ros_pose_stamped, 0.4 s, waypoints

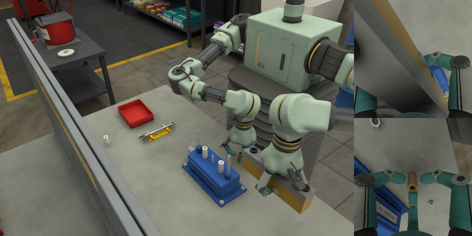R 337 110 26, 0 0 -100, -50 86 0, 30, tips 0 -23 133, 20 12 133, -20 11 132. L 465 352 185, 3 0 -100, 100 0 3, 27, tips 0 22 133, 18 -11 133, -19 -11 133. Base. Camera 893 621 777, -40 -69 -60, -83 55 -7
right_pose: {position: {x: 0.3375, y: 0.1096, z: 0.0258}, orientation: {x: 0.260, y: -0.965, z: 0.001, w: 0.000}}
right_gripper: {position: 0.0298}
right_thumb: {thumb_x: 0.0000, thumb_y: -0.0231, thumb_z: 0.1327}
right_index: {index_x: 0.0198, index_y: 0.0115, index_z: 0.1325}
right_middle: {middle_x: -0.0196, middle_y: 0.0114, middle_z: 0.1325}
left_pose: {position: {x: 0.4648, y: 0.3522, z: 0.1849}, orientation: {x: 0.706, y: 0.708, z: 0.011, w: 0.013}}
left_gripper: {position: 0.0270}
left_thumb: {thumb_x: 0.0000, thumb_y: 0.0216, thumb_z: 0.1328}
left_index: {index_x: 0.0183, index_y: -0.0109, index_z: 0.1326}
left_middle: {middle_x: -0.0187, middle_y: -0.0109, middle_z: 0.1329}
base: {forward: 0.0000, left: 0.0000, turn_left: 0.000}

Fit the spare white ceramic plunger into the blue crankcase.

right_pose: {position: {x: 0.3362, y: 0.1086, z: 0.0437}, orientation: {x: 0.262, y: -0.965, z: 0.001, w: -0.001}}
right_gripper: {position: 0.0291}
right_thumb: {thumb_x: 0.0000, thumb_y: -0.0229, thumb_z: 0.1324}
right_index: {index_x: 0.0198, index_y: 0.0117, index_z: 0.1324}
right_middle: {middle_x: -0.0197, middle_y: 0.0116, middle_z: 0.1324}
left_pose: {position: {x: 0.4643, y: 0.3509, z: 0.1924}, orientation: {x: 0.706, y: 0.708, z: 0.014, w: 0.017}}
left_gripper: {position: 0.0124}
left_thumb: {thumb_x: 0.0000, thumb_y: 0.0158, thumb_z: 0.1276}
left_index: {index_x: 0.0154, index_y: -0.0075, index_z: 0.1295}
left_middle: {middle_x: -0.0153, middle_y: -0.0066, middle_z: 0.1286}
base: {forward: 0.0001, left: 0.0001, turn_left: 0.000}
